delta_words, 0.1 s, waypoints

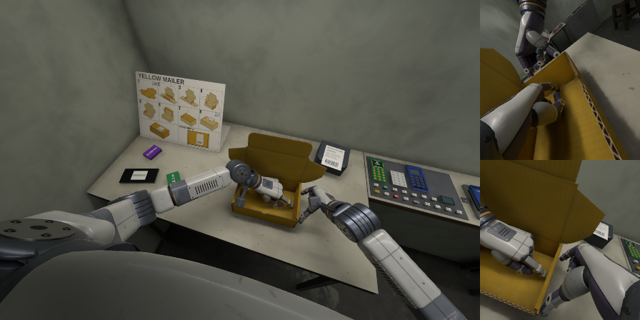R 223 614 281, -36 93 11, 29 0 96, 69, tips 18 -15 121, 17 94 127, 6 44 74, -10 40 66, -22 39 59. L 133 679 316, 22 98 -3, -96 22 15, 0, tips 32 -78 94, 28 -114 119, 5 -40 64, -10 -38 59, -22 -37 54. Head 18 52. Camera 1533, 0 79 62, 100 0 0

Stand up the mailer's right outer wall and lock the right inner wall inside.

R left 4 up 32 away 1 tipnear 2 tipright 8 open 2t498503502i499510497m500499500r500500500l501500500 L left 1 down 2 near 1 tipleft 1 open 1t501499499i500503501m500500500r500500500l500500500
